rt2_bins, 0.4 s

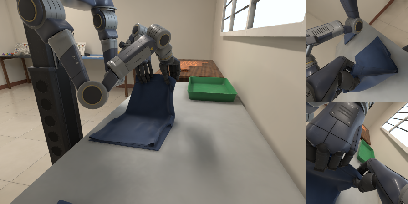R 444 52 192, 10 10 -99, 10 99 11, 1, tips 16 43 122, 21 59 125, 5 58 125, -12 53 122, -28 55 109. L 325 59 193, 18 7 -98, -10 99 5, 1, tips 15 -43 122, 21 -59 125, 4 -59 125, -12 -55 122, -28 -56 110. Base. Camera 558 -737 386, -21 91 -35, 97 22 -1

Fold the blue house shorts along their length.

0 126 77 148 135 127 128 255 128 128 128 128 128 128 128 128 128 128 128 128 128 128 128 125 77 148 132 129 128 255 128 128 128 128 128 128 128 128 128 128 128 128 128 128 128 128 128 128
